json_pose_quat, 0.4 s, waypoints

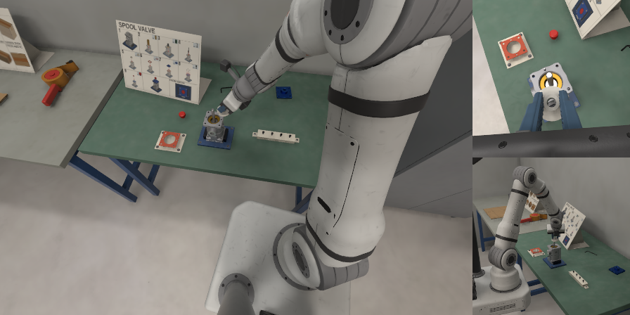R 451 352 225, 13 56 -82, 97 -23 0, 21. Camera -15 168 767, 45 13 -88, 28 -96 0
{"arm": {"position": [0.451, 0.352, 0.225], "rotation": [0.188, -0.747, -0.592, -0.236], "gripper": 0.021}}

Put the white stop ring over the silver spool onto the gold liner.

{"arm": {"position": [0.459, 0.391, 0.222], "rotation": [0.188, -0.748, -0.592, -0.236], "gripper": 0.000}}
